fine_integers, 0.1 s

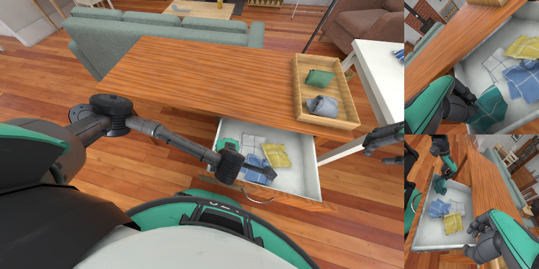R 353 -378 935, -1 -4 -100, 48 87 -4, 23, tips 15 28 124, 21 66 126, 4 66 126, -12 66 121, -27 68 110. L 314 -17 772, -4 4 -100, -100 1 4, 0, tips 15 -38 125, 22 -52 126, 4 -51 127, -13 -47 122, -28 -49 110. Base. Head 15 54. Camera 122 19 1277, 46 15 -87, 26 -97 -3
35255,-37786,93518,7839,30408,-571,2316,1499,2762,12440,2103,6595,12563,409,6561,12554,-1220,6643,12135,-2705,6793,10952,31446,-1676,77177,-22111,22283,946,0,1485,-3764,12535,2164,-5194,12616,418,-5115,12669,-1254,-4692,12172,-2773,-4899,10967,0,0,0,2627,9423

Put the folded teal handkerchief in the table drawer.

35261,-37792,93512,7839,30408,-571,2330,1512,2685,12443,2104,6654,12556,410,6569,12513,-1218,6647,12132,-2724,6754,10928,31786,-1702,76246,-22161,22133,879,0,1781,-6343,11524,1971,-3639,11995,419,-4225,12164,-1252,-4679,12168,-2767,-4895,10967,-1,-6,0,2619,9424
